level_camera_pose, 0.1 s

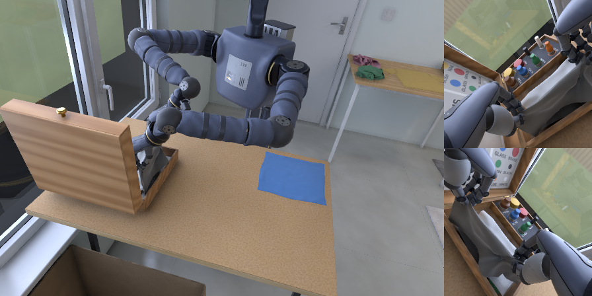R -168 625 900, 1 100 -5, -99 0 -15, 0, tips 15 42 123, 20 56 125, 4 57 125, -12 52 122, -28 54 109. L -198 614 732, -1 100 -4, 96 0 -29, 0, tips 16 -43 122, 20 -56 125, 4 -56 124, -12 -53 122, -28 -55 109. Base. Camera 1569, 5 58 81, 100 -9 0
R458656475501600495401500485000t500500500i500500500m500500500r500500500l500500500 L451653433499600496596500471000t500500500i500500500m500500500r500500500l500500500 B500500500

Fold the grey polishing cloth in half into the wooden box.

R458657475501600496401500483000t501508497i500494498m500496498 L451654433t501492497i500507498
